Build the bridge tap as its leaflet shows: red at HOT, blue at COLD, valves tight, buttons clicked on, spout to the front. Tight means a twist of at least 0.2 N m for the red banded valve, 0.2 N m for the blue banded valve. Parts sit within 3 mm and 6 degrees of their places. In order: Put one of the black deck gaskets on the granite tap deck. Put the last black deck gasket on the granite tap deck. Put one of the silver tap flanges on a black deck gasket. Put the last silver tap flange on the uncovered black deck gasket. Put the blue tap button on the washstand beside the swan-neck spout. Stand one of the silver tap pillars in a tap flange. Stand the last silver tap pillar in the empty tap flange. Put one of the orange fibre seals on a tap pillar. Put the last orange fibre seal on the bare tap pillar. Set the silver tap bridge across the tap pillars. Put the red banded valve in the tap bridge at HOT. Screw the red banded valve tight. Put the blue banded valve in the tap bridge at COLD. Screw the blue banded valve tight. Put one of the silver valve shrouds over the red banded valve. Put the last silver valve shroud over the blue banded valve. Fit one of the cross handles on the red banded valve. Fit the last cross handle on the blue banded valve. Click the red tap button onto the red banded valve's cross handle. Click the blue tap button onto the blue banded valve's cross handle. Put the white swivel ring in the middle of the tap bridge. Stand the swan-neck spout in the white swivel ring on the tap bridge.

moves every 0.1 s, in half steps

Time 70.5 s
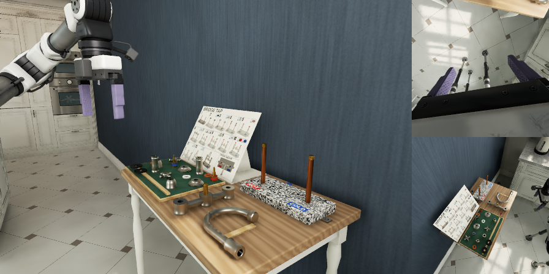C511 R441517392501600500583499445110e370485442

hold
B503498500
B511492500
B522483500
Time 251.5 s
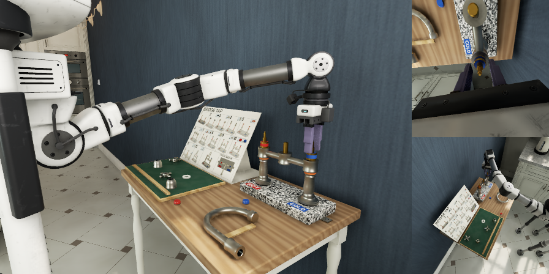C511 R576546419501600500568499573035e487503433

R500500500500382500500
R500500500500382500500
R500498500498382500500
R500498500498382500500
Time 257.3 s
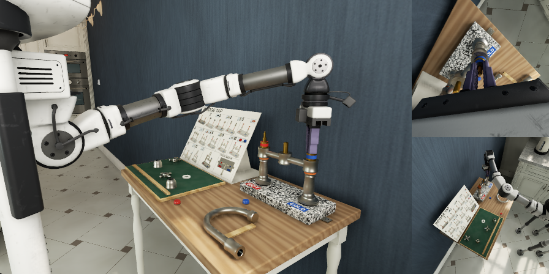C511 R575547419500600500495500400012e488507434

R504498501500502498500
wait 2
R504498501500502498527
hold
R504498501500500498500
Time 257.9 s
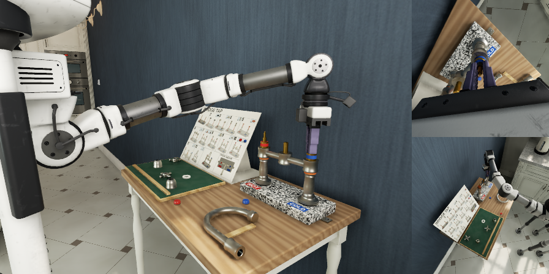C511 R575547419500600500493500400012e488507434

hold
hold
hold
hold
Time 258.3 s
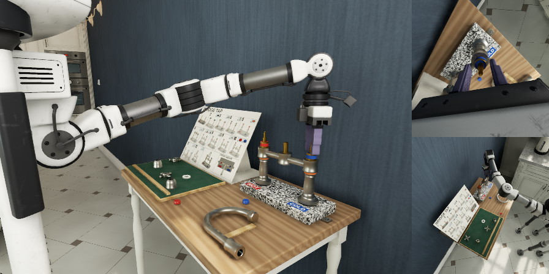C511 R576546419501600500494500400039e488506434

hold
R500492500
R500476500
R491456504500500500516
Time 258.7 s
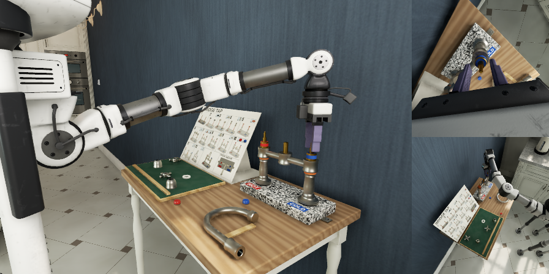C511 R576543419501600500494500400039e488505434

R475440509500498500500
R451452518500492500500
R424482528500488500500
R406516538500486502500
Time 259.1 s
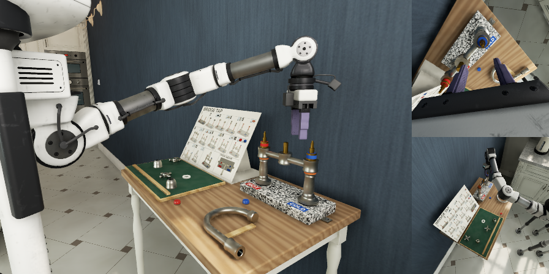C511 R565536423502600500500500400055e481501441

R400534539500486502500
R399540537500486500500
R399542537500486500500
R399540537498486502500
